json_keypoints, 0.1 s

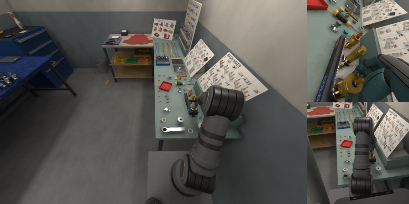R 514 -172 888, 0 0 -100, 91 -42 0, 34, tips 8 16 104, 21 62 105, 5 62 106. Base. Head 0 50. Camera 17 158 1516, 64 0 -77, 0 -100 0
{"arm": {"points": [513.8, -171.4, 1007.9, 489.3, -160.5, 887.9, 537.9, -183.0, 887.9], "thumb": [8.2, 15.6, 104.4], "index": [20.8, 61.9, 105.2], "middle": [4.9, 61.6, 105.9]}, "base": [0.0, 0.0, 0.000], "head": [-0.001, 0.873]}

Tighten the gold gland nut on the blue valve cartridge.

{"arm": {"points": [513.8, -171.2, 1007.7, 488.3, -159.7, 887.7, 538.7, -183.4, 887.7], "thumb": [9.2, 14.6, 104.4], "index": [20.8, 63.9, 105.2], "middle": [4.9, 63.6, 105.9]}, "base": [0.1, 0.0, 0.000]}
